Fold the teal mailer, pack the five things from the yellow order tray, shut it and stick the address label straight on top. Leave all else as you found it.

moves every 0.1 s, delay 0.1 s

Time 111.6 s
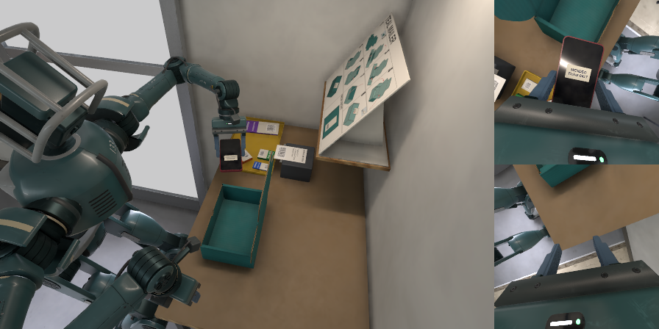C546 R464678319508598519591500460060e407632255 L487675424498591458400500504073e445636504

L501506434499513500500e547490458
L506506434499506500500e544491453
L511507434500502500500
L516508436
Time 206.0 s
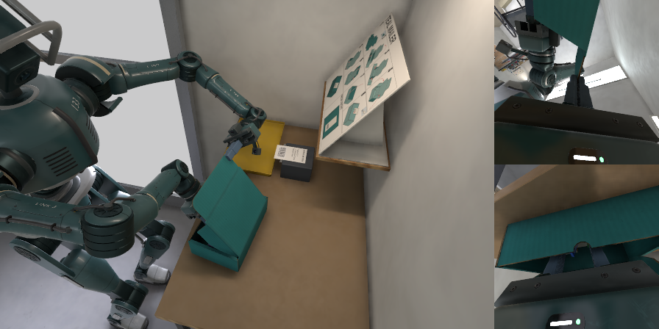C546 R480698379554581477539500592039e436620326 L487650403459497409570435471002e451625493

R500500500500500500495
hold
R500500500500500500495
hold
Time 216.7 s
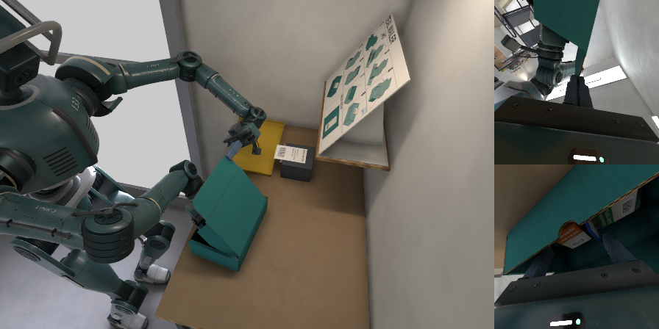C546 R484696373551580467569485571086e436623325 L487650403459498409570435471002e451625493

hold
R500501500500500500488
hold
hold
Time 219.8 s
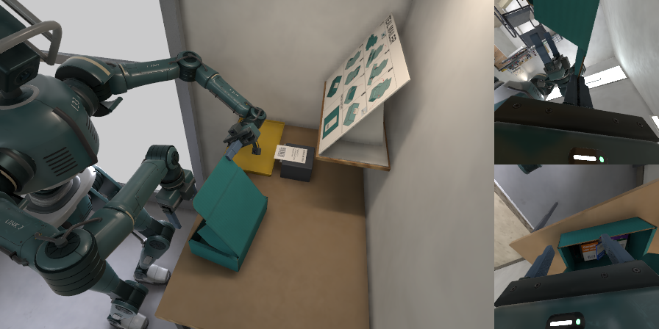C546 R457679375513599495540500592089e430613307 L487650403459498409570435471002e451625493

R467487507502520496500
R470484507503522496500 L499502500499500498500
R476480506503524496500 L494507503495500489500e496502505
R484478505504525496500 L488513505490500478500e494506508
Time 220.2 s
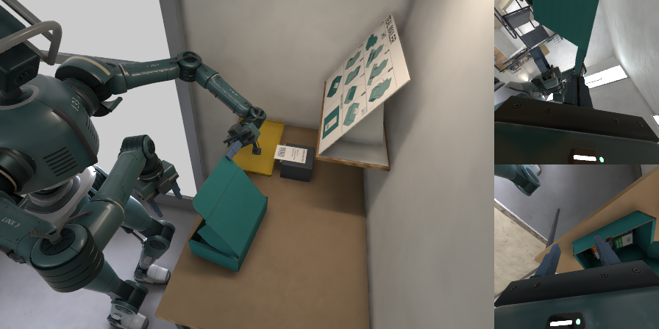C546 R444673378517598494565494576065e430610307 L486650403459498409568432472002e450625493

R494477504504525496500 L486517506488500472500
R501478503504526497500 L487518506488500471500
R509479502505526497500 L489518505488500471500
R516482502505526496500 L490519504488500471500
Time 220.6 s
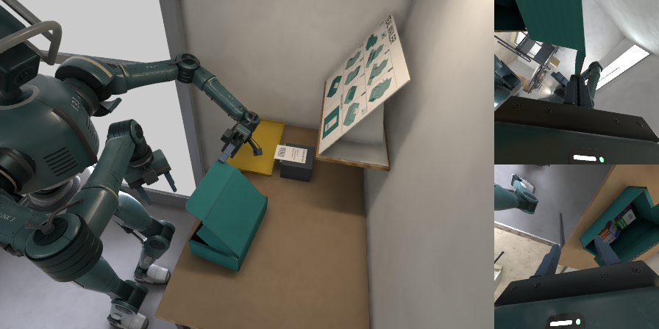C546 R442663380520598492587486547065e430605309 L481657406459499409535407486002e448629497

R522485500505526496500 L492519503487501471500
R526490500505525496500 L493519503487501471500
R531495500505525496500 L494519502488500471500e498509500
R534501500505525496500 L495518502488500470500e499509499
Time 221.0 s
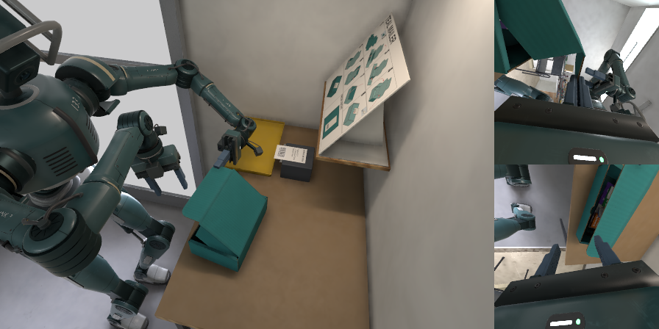C546 R451658380522597492597478510065e430603310 L478665407458499409493400504002e445635498

R535508499505524497500 L498518501488501470500
R534513499505522497500 L500517500488501470500
R532517500504520497500 L502516499487500470500
R529518500504518497500 L503515498487500470500
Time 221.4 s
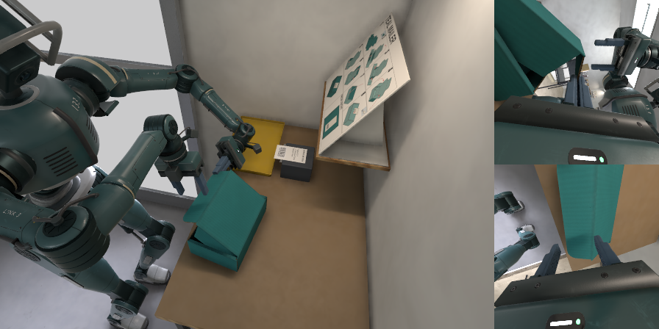C546 R466662380523597490594475475065e431605313 L477673407458501409453414520002e444639497

R518513500502511498500 L505514498488501470500
L505511497489501472500
L503507499493500482500
L501503499497500493500
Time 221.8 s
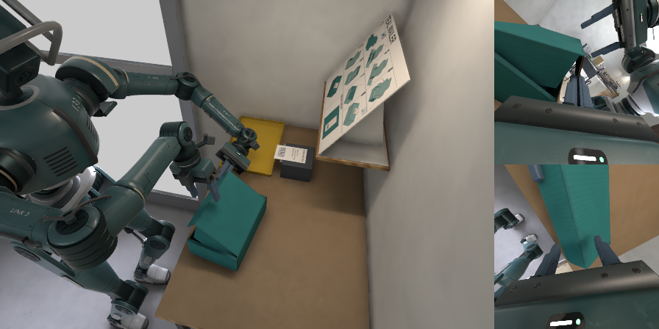C546 R472666380524597489589474462065e433609315 L479678406459502409424444533002e444645494

R500500500
L500499500
hold
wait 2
R501508500500501500491 L500499500500500500490
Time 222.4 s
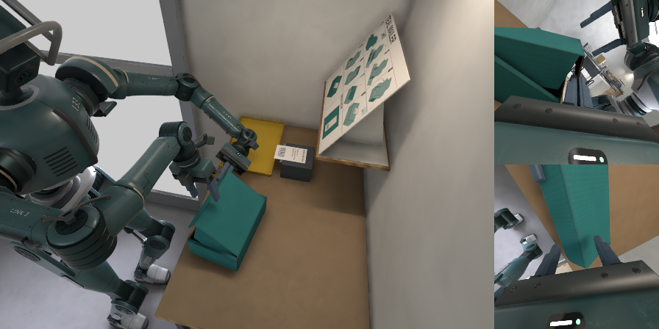C546 R472666380524596489589474462065e433609315 L479678406459502409423446533002e444646494

R503516501500501500487
R504518501500500499500
R504515500
R503512499500500498500
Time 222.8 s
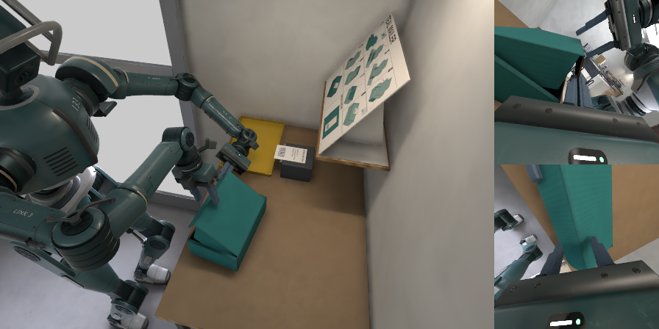C546 R473671380525596489588473462052e433611316 L479678406459502409423445533002e444646494

R503510498
R502505499499500499500
L499500500499501499515
R500501500 L498499501499501499513
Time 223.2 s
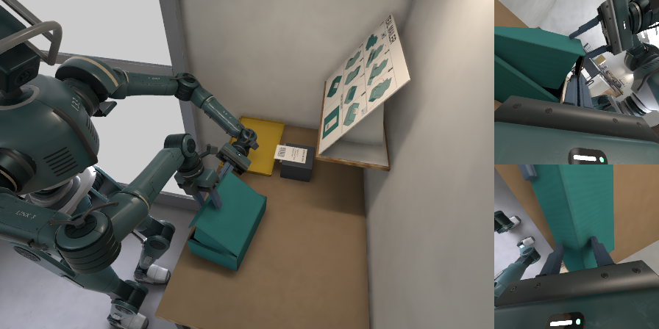C546 R474675380526596489588471462052e434613316 L479678406459502409423445533002e444646494

L498499501
L498499501
L498499502
L502499511
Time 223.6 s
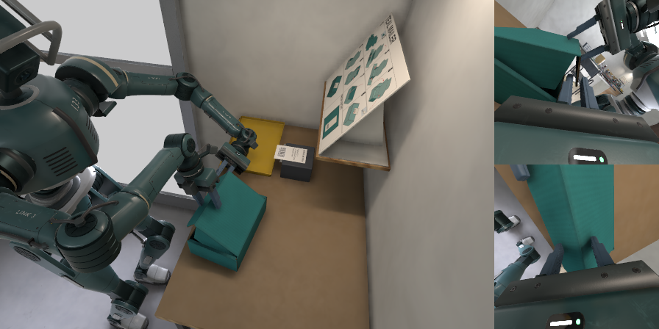C546 R474675380526596489588471462052e434613316 L479678407459502409423446534015e444646495

L507499520e499494504
L511499526
L513499526501501498530
L517500520509508491500
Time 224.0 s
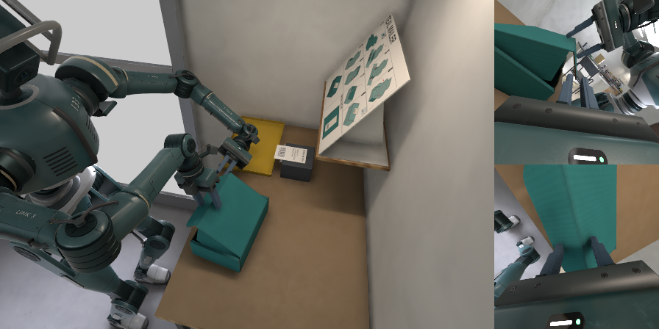C546 R474675380526596489588471462052e434613316 L482677415459502409423447534016e444644496

L522500510517516483500
L525502501523519478500
L526506495525518475500
L525509490526515473500
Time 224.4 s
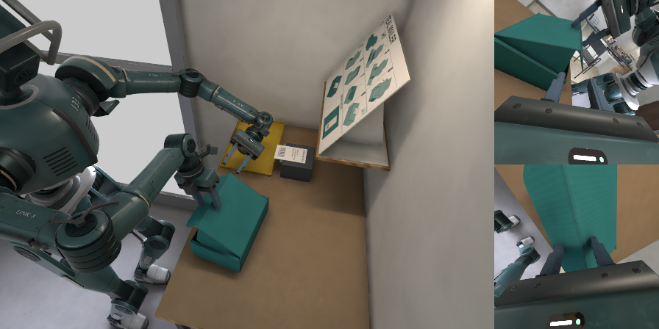C546 R474675380526596489588471462052e434613316 L491678419446536424418458539045e454635483

L524511486526512472500
L522512483526509471500e511467481
L519511481525507470500
L515509480524504469500
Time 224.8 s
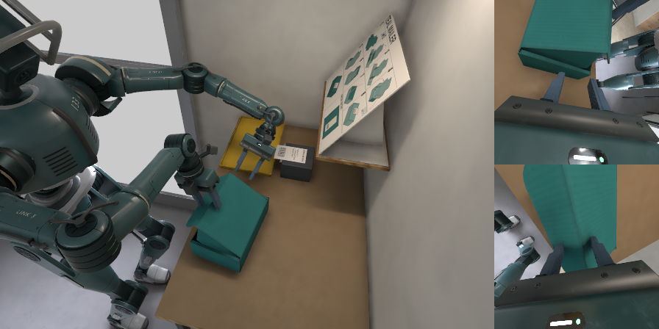C546 R474675380526596488588471462052e434613316 L499682414456575450412475540045e458625476

L510507481521501470500
R500500500 L505503488512500480500
L502501495
R500500500500500500500
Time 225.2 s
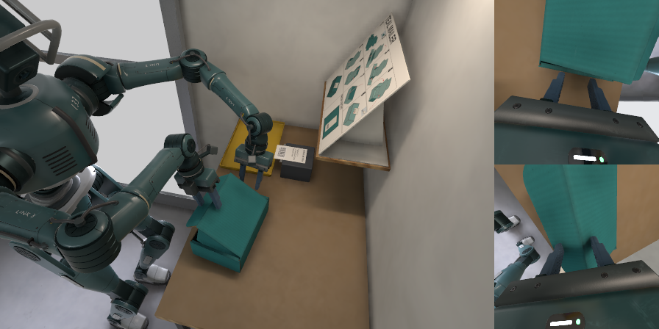C546 R474675380526596489588471462052e434613316 L503684406489596476408500540045e459614473

hold
L499500500500500500500
R501501500
hold
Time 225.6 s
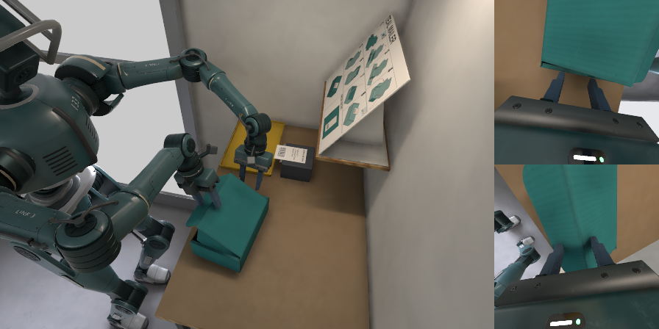C546 R474675380526596489588471462052e434613316 L504685406490597476408500539045e459614473

hold
hold
L504506496
L507512492
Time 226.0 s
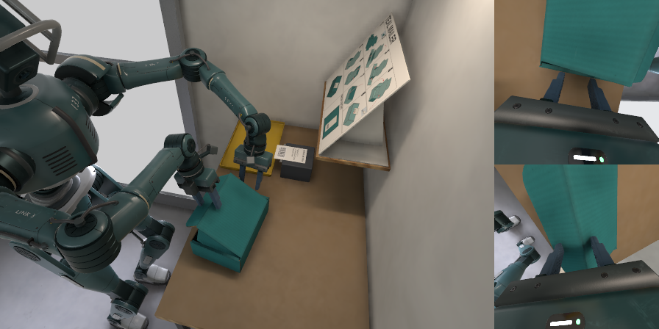C546 R474675380526596489588471462052e434613316 L504685406490597476408500539045e460614472

L505515493
L501513497
L500508500
hold
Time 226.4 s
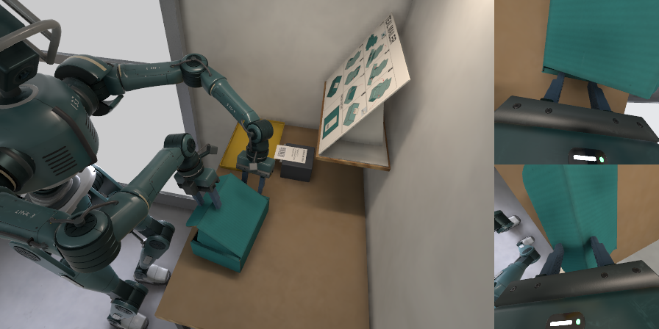C546 R474675380526596489588471462052e434613316 L506689404490596475408501539044e460617469

R503501498501500503500
R505500497502500505500
R507500496501500501500
R507502496499500495494
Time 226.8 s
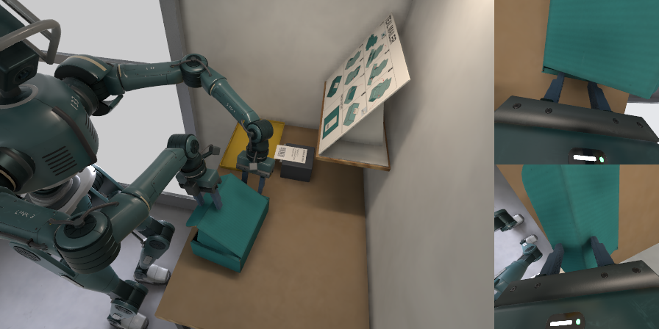C546 R475675379523597490589475462052e434614315 L506689404490596475408501539044e460617469

R507503496495500489500
R507504497492500484489
R507504497491500481500
R507504497492500480494
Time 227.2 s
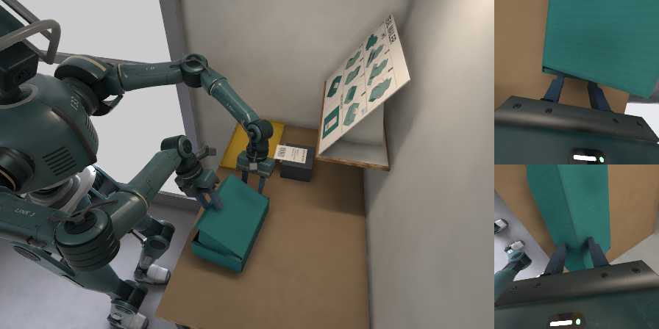C546 R477676378542589482582455465041e434612317 L506689404490596475408501539045e460617469

R508503497492500480500 L499507501
R508503497493500482497
R506502498495501489500
R504501499498501495500
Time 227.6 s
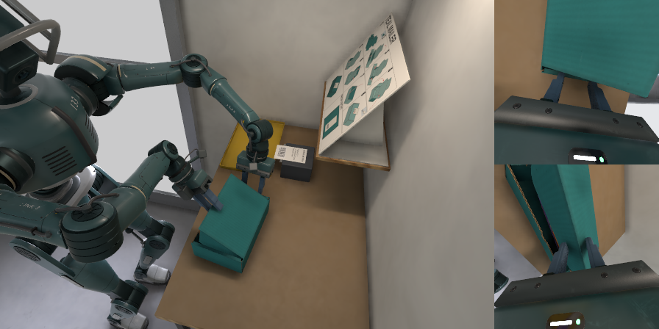C546 R479677377561575475569434470034e435612320 L506689404491596475408501539045e460617470

hold
hold
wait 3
R503505499498500496500
R502509500496500492500
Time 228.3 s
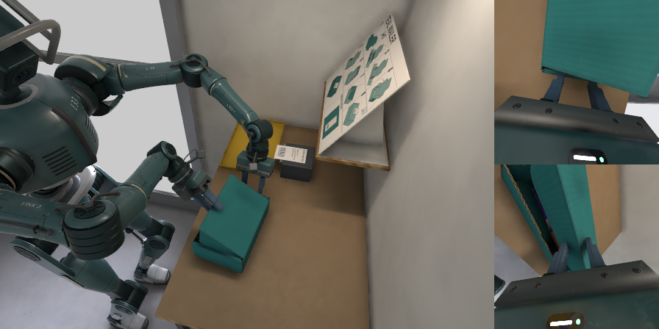C546 R479677377561575474568433470034e435612321 L506689404491596475408501539045e460617470

R501513500496500491500
R500512501497500492506
R497511501500501499500
R495511502503501507511
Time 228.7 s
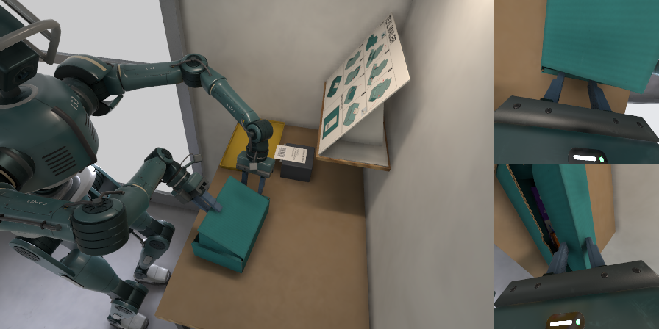C546 R478681378569566471561425474040e436615325 L506689404491596475408501539045e460617470

R494509502506500516500
R493507503509500522506
R493506503511500526500
R492507504512500526508
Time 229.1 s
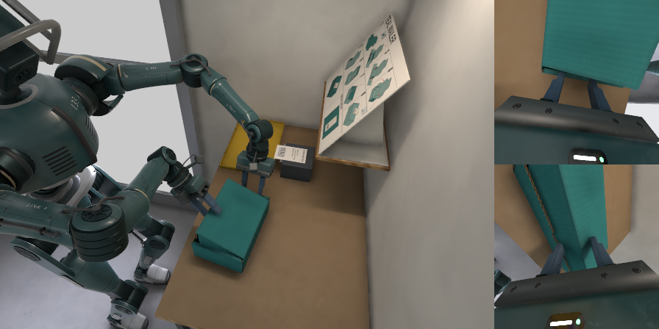C546 R475684379551583478576445467053e435616319 L506689404490596475408501539045e460617470

R492511504511500525500
R493514503510500523500
R495515502508500517500
R497515501505500511500
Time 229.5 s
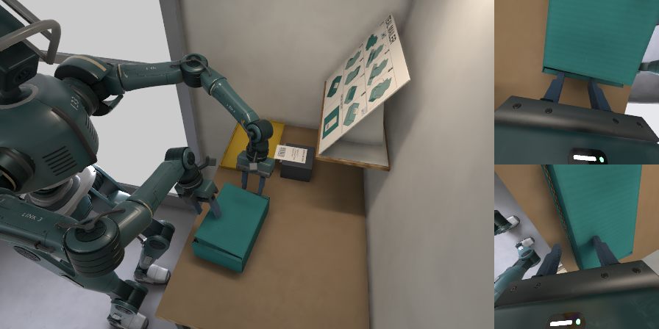C546 R472687380522597490589476462061e434620316 L506689404491596475408501539045e460617470

R498510501
hold
R500502500
R500502500
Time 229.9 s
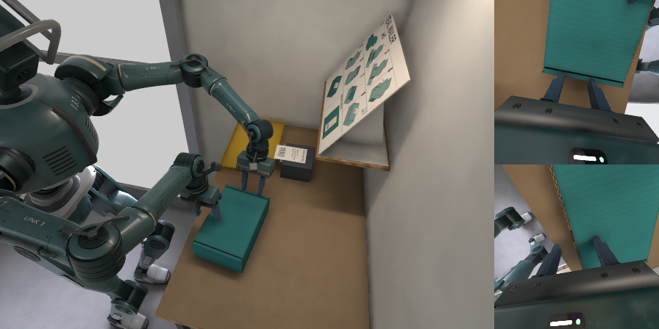C546 R471691381513599495591486461061e434623316 L506689404490596475408501539045e460617470

hold
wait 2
R500489500 L499493501
R501478498500500501460 L499479502500497503485
R507476486503499501460 L498470506491484516500
